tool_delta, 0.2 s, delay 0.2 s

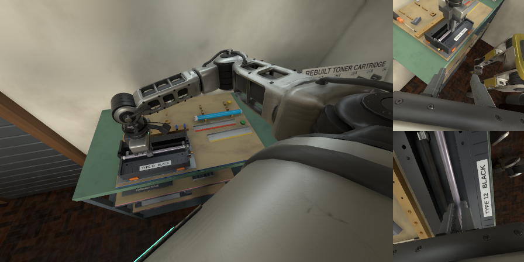R -174 427 247, 0 100 1, 22 0 -98, 12. L -370 265 18, 56 70 43, 61 0 -79, 50. Base. Head -38 51. Camera 498, 0 78 63, 100 0 0

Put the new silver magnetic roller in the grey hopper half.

R500500501500500500515 L500500500 B500500500
